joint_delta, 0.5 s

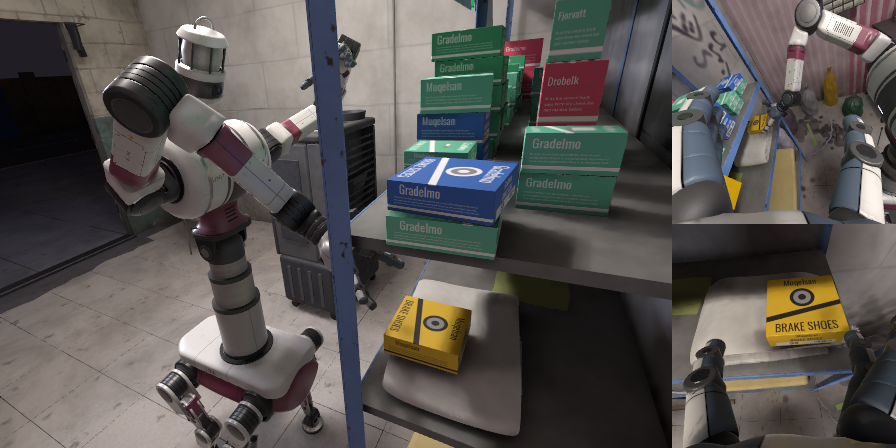R joints 134 17 26 115 -149 -45 -137, 654 -174 146, 85 -1 -53, -1 -100 1, 126, tips 0 -76 145, 23 102 129, 0 74 147, -23 102 129. L joints 143 76 85 112 -20 -59 33, 361 184 530, 18 -95 -25, -90 -7 -42, 126, tips 0 76 145, 23 -74 147, 0 -74 147, -23 -74 147. Torso joints 262. Camera 873 -720 523, -46 80 -39, 88 47 -8

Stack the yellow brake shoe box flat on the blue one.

R468499496462481513504499t500501500i500500500m500500500r500500500 L500500500500501500499500
